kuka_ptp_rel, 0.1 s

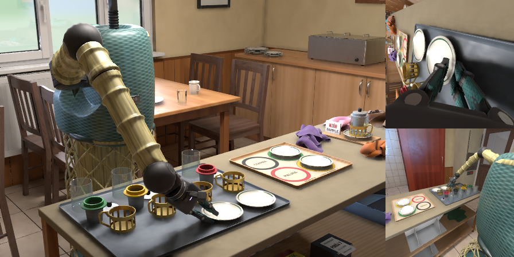R joints 114 13 12 73 36 -57 -35, 889 -119 31, -6 72 -69, 6 -69 -72, 16. Torso joints 619. Base. Camera 1912 -858 669, -79 54 -29, 56 83 -1

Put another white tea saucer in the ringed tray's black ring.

PTP_REL {A1 -0.05, A2 -0.01, A3 0.01, A4 -0.07, A5 -0.01, A6 -0.03, A7 0.02}
GRIP(0.1)
